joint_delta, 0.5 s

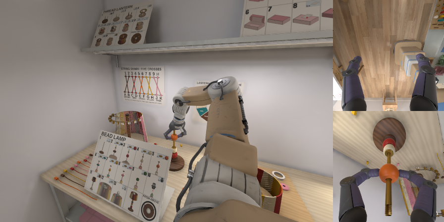R joints 13 115 -36 81 -53 16 40, 264 -751 180, 24 -26 -94, 74 67 0, 35, tips 0 -25 129, 0 26 130. L joints 139 27 -137 75 -84 45 -148, 434 362 297, 0 0 -100, 0 -100 0, 126, tips 0 75 146, 0 -74 147. Torso joints 481. Base. Head -69 19. Camera 55 -89 593, 34 -88 -33, -93 -36 0

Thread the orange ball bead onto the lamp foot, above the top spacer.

R524442434513557433505485t500507497i500486495 L499500499499501500499500 B500500500 E500501
